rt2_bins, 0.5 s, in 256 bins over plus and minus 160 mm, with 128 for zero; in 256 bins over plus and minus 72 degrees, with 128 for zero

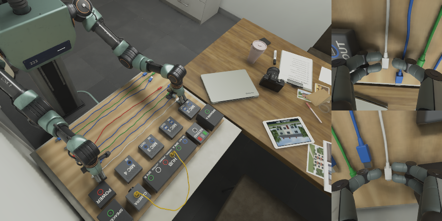R 658 -155 14, 0 -6 -100, 100 -2 0, 16, tips 0 -18 130, 12 16 130, -12 16 130. L 616 413 17, 3 14 -99, -100 -5 -4, 17, tips 0 18 130, 12 -16 131, -12 -16 131. Base. Camera 1019 -178 1006, -33 42 -84, 70 71 8

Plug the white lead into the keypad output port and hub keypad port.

0 127 128 125 128 128 128 225 128 130 128 128 126 128 128 126 128 125 128 124 128 131 128 224 128 126 128 128 130 128 128 128 128 128 128 128
